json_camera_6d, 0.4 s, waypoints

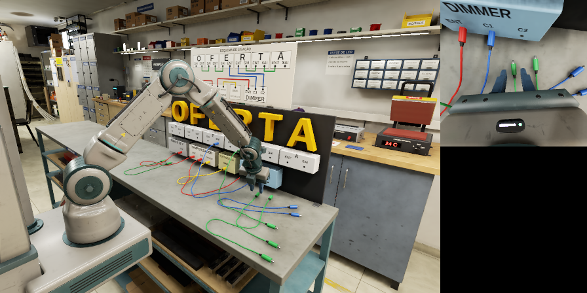R 152 176 1009, 19 75 63, 87 16 -46, 30. Base. Camera 1363, 2 -96 -29
{"arm": {"position": [0.152, 0.176, 1.009], "rotation": [0.449, -0.639, 0.625, 0.872, 0.160, -0.462], "gripper": 0.030}, "base": [0.000, 0.000, 0.000]}

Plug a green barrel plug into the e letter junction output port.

{"arm": {"position": [0.156, 0.197, 1.024], "rotation": [0.445, -0.639, 0.627, 0.875, 0.159, -0.458], "gripper": 0.030}, "base": [0.000, 0.000, 0.000]}
